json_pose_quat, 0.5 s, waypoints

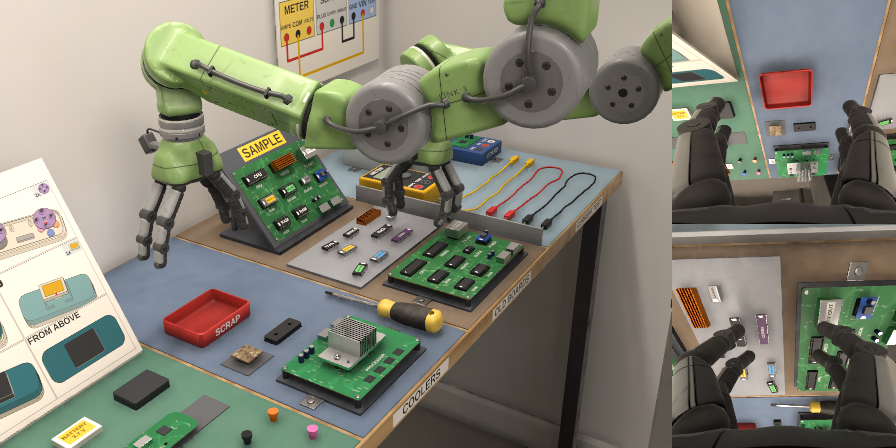R 438 -85 65, -1 6 -100, -99 -12 0, 80, tips 18 -51 147, 18 45 147, -18 43 147, -18 -45 147. L 530 330 150, 0 0 -100, 0 -100 0, 126, tips 18 74 147, 18 -74 147, -18 -74 147, -18 74 147. Base. Camera -306 954 647, 61 -67 -43, -75 -66 -3
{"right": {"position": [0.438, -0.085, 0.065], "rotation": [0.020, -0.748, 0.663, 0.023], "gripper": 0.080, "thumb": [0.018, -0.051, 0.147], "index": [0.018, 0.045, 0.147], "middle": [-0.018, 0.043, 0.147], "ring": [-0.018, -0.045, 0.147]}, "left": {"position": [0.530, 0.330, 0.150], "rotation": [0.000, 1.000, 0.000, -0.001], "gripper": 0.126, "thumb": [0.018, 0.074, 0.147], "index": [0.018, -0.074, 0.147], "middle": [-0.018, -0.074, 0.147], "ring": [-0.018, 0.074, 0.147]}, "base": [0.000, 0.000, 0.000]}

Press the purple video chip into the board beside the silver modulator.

{"right": {"position": [0.467, -0.080, 0.059], "rotation": [0.003, -0.745, 0.667, 0.004], "gripper": 0.041, "thumb": [0.018, -0.033, 0.147], "index": [0.018, 0.021, 0.147], "middle": [-0.018, 0.020, 0.147], "ring": [-0.018, -0.021, 0.147]}, "left": {"rotation": [0.000, 1.000, 0.000, -0.002]}}
